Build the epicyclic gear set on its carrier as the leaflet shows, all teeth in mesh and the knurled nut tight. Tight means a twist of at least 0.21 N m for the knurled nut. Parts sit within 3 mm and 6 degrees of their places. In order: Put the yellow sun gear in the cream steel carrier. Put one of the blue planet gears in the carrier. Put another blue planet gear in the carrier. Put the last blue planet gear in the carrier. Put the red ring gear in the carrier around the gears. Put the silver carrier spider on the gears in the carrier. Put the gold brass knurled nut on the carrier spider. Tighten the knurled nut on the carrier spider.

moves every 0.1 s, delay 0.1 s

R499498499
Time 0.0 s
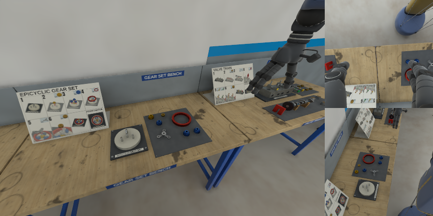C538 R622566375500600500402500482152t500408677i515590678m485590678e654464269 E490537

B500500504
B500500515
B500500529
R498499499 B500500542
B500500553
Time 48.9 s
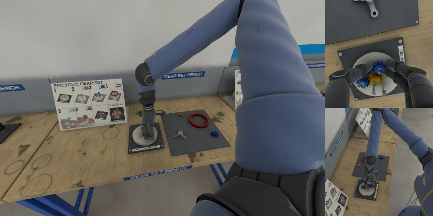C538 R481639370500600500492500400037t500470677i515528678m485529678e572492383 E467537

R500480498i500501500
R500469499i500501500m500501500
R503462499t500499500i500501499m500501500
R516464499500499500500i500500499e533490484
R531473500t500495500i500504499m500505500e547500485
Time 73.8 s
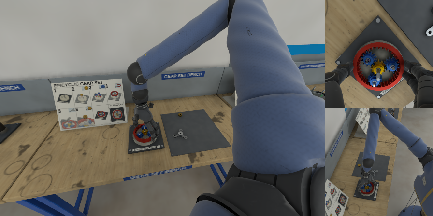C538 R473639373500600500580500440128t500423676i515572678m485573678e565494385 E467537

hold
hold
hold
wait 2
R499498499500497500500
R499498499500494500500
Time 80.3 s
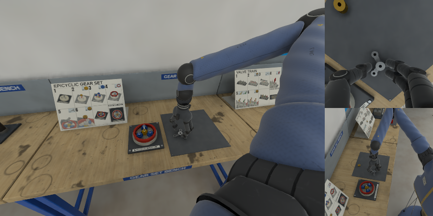C538 R526642376500600500575500434035t500470677i515528678m485528678e624513369 E467537

R500501498
hold
Rt500505500i500496500m500495500
hold
Rt500505500i500496500m500495500
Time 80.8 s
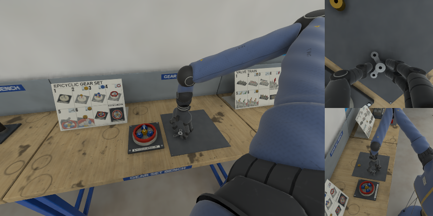C538 R526644376500600500575500434031t500473677i515526678m485526678e624514369 E467537

Rt500505500i500496500m500495500
Rt500505500i500496500m500495500
Rt500505500i500496500m500499500
Rt500505500i500495500
Rt500502499i500499500m500497499
Rt500505498i500496499m500493498
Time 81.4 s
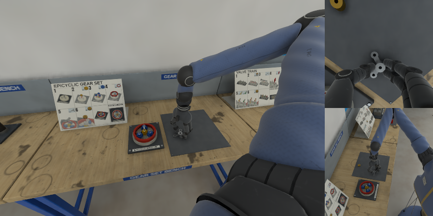C538 R526644376500600500575500434018t500480677i515520678m485521678e624514369 E467537

Rt500506497i500495498m500492498
Rt500507497i500494498m500492498
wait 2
R500490499t500508497e507504496
R499480499e508499493
R493470498500497500500e502490494
R485463498500494500500i500494498m500492497e493481496
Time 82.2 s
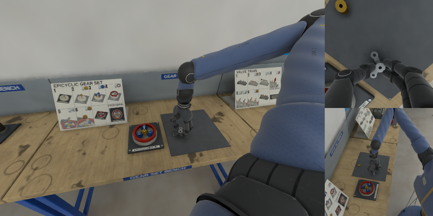C538 R524637376499600500577501436018t500480676i515520678m485520679e625511367 E467537

R473462498500492499500t500509497i500493498m500491497e479472502
R462466498500491500500t500510497e466468506
R455473497500490500500e458468509
R452480497500490500500e455473511
R451488497500491500500
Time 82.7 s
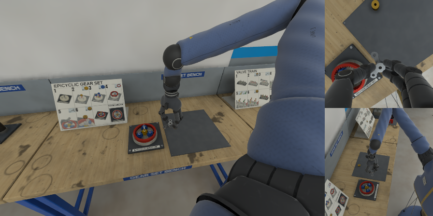C538 R507622375500600501586500448017t500480677i515520678m485520678e610496370 E467537

R450493497499491501500
R449497496499490501500
R451498496500491501500e453492512
R457498497500493501500e461497510
R467499498500496501500
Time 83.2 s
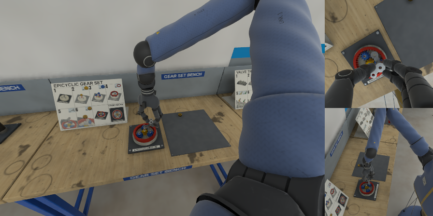C538 R480620374501600500593499464017t500480677i515520678m485520678e580484376 E467537

R479502498
R489505498
hold
hold
hold
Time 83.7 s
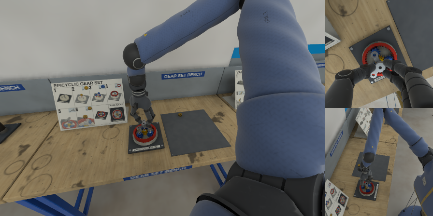C538 R472621373500600500594500466017t500480677i515520678m485520678e569484378 E467537

hold
R499499499
hold
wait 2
R500498498500499500500
R499499498500498500500
